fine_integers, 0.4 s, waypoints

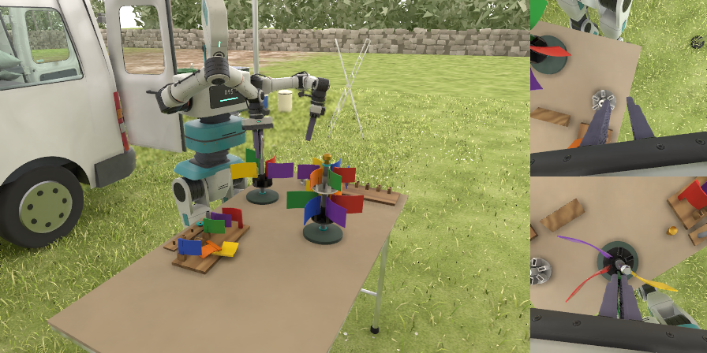R 294 38 973, 16 -8 -98, -42 -91 1, 5. L 325 347 998, -16 -12 -98, -61 79 0, 32. Base. Camera 1439 -1085 1527, -65 66 -38, 71 70 -1
29427,3786,97282,30093,-6654,2642,501,32511,34733,99799,9469,-27897,906,3226,0,0,0

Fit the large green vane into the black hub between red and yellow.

29465,3937,96352,30090,-6648,2653,41,32487,34743,99779,9465,-27890,903,3226,-20,0,-3
